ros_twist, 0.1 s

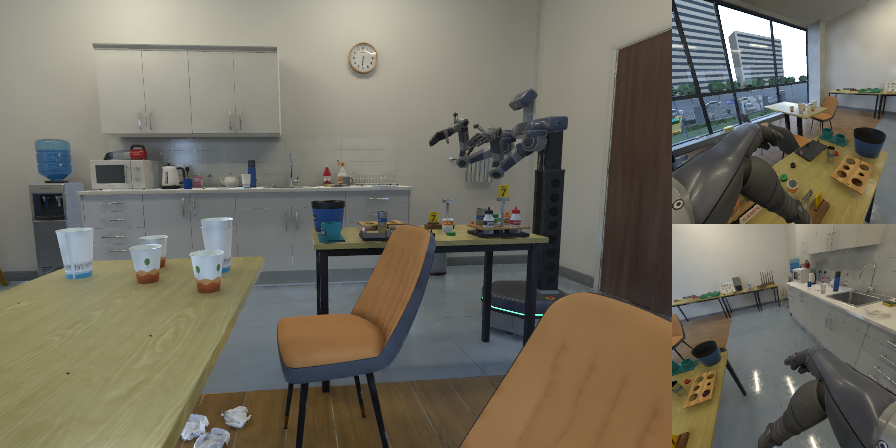R 553 -145 1235, 33 60 -73, 89 -45 3, 96, tips 15 -12 123, 21 106 124, 4 106 125, -13 107 122, -28 104 102. L 476 281 1164, 67 12 -73, -26 -89 -38, 96, tips 15 12 123, 21 -106 124, 4 -106 125, -12 -107 122, -28 -104 102. Base. Camera 1137 2524 1022, 4 -99 -13, -100 -4 -1

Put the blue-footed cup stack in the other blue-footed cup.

right_twist: {linear: {x: 0.003, y: 0.004, z: -0.001}, angular: {x: 0.00, y: 0.00, z: 0.00}}
right_gripper: {position: 0.096}
right_thumb: {thumb_x: 0.000, thumb_y: 0.000, thumb_z: 0.000}
right_index: {index_x: 0.000, index_y: 0.000, index_z: 0.000}
right_middle: {middle_x: 0.000, middle_y: 0.000, middle_z: 0.000}
right_ring: {ring_x: 0.000, ring_y: 0.000, ring_z: 0.000}
right_little: {little_x: 0.000, little_y: 0.000, little_z: 0.000}
left_twist: {linear: {x: 0.003, y: 0.003, z: -0.002}, angular: {x: 0.00, y: 0.00, z: 0.00}}
left_gripper: {position: 0.096}
left_thumb: {thumb_x: 0.000, thumb_y: 0.000, thumb_z: 0.000}
left_index: {index_x: 0.000, index_y: 0.000, index_z: 0.000}
left_middle: {middle_x: 0.000, middle_y: 0.000, middle_z: 0.000}
left_ring: {ring_x: 0.000, ring_y: 0.000, ring_z: 0.000}
left_little: {little_x: 0.000, little_y: 0.000, little_z: 0.000}
cmd_vel: {linear: {x: 0.114, y: -0.185}, angular: {z: 0.12}}
